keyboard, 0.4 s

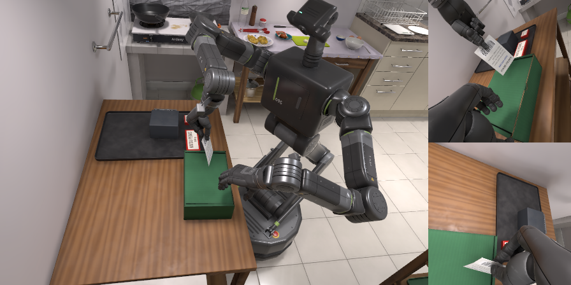R 26 601 678, 34 93 -9, -84 35 41, 0, tips 15 38 124, 18 48 124, 6 45 62, -10 43 56, -22 42 51. L 139 669 516, -9 99 4, 75 10 -65, 55, tips 15 -12 124, 21 -82 125, 4 -82 125, -12 -83 121, -28 -84 109. Base. Camera 801, 7 68 73, 100 -10 0

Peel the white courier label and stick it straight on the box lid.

R> d33 f8 s52 i1 q12 thumb 1 0 0
